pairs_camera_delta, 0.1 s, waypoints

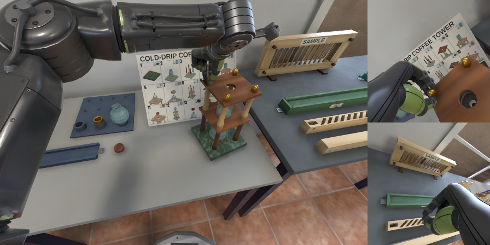R 490 -171 429, 0 67 75, 37 -69 62, 0, tips 14 41 123, 18 52 126, 7 44 68, -10 41 61, -22 40 55. L 78 -139 523, -1 61 80, 24 78 -59, 8, tips 15 -33 124, 25 -57 126, 6 -53 126, -10 -40 65, -21 -39 58. Base. Camera 1305, 0 -66 -75

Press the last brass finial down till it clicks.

R: position x=+1 y=-1 z=+3 rotation rx=-0.1 ry=+0.0 rz=+0.0 thumb thumb_x=+1 thumb_y=+4 thumb_z=+0 index index_x=+0 index_y=-3 index_z=-1 middle middle_x=+0 middle_y=+0 middle_z=+0 ring ring_x=+0 ring_y=-1 ring_z=+1 little little_x=+0 little_y=-1 little_z=+1 | L: position x=+2 y=-10 z=-9 rotation rx=-0.4 ry=+0.1 rz=+0.4 grip=-8 thumb thumb_x=+6 thumb_y=-42 thumb_z=-22 index index_x=-5 index_y=+23 index_z=-11 middle middle_x=-2 middle_y=+22 middle_z=-14 ring ring_x=+0 ring_y=+0 ring_z=-4 little little_x=+1 little_y=+0 little_z=-3 | base forward=-1 left=+0 turn_left=+0.0
